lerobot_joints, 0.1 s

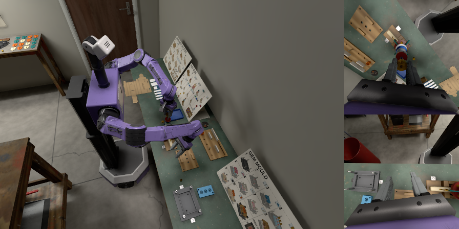R joints 139 43 24 89 -9 -127 43, 431 -404 205, -53 -19 -82, -33 94 0, 49. L joints 126 -14 72 66 -16 -100 147, 425 -160 270, 0 0 -100, -70 71 0, 27. Torso joints 729. Base. Camera 296 -880 1171, 13 61 -78, 99 -16 4
{"right_j1.pos": 138.7, "right_j2.pos": 43.4, "right_j3.pos": 23.6, "right_j4.pos": 89.2, "right_j5.pos": -9.4, "right_j6.pos": -126.9, "right_j7.pos": 43.5, "right_grip.pos": 52, "left_j1.pos": 126.0, "left_j2.pos": -13.7, "left_j3.pos": 72.0, "left_j4.pos": 66.1, "left_j5.pos": -16.1, "left_j6.pos": -100.2, "left_j7.pos": 146.7, "left_grip.pos": 28, "t1.pos": 729.1, "forward.pos": 0.0, "left.pos": 0.0, "turn_left.pos": 0.0}

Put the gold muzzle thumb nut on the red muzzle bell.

{"right_j1.pos": 138.8, "right_j2.pos": 43.4, "right_j3.pos": 23.6, "right_j4.pos": 89.2, "right_j5.pos": -9.4, "right_j6.pos": -126.9, "right_j7.pos": 43.5, "right_grip.pos": 52, "left_j1.pos": 125.8, "left_j2.pos": -13.6, "left_j3.pos": 71.7, "left_j4.pos": 66.7, "left_j5.pos": -16.6, "left_j6.pos": -99.3, "left_j7.pos": 146.4, "left_grip.pos": 18, "t1.pos": 729.1, "forward.pos": 0.0, "left.pos": 0.0, "turn_left.pos": 0.0}
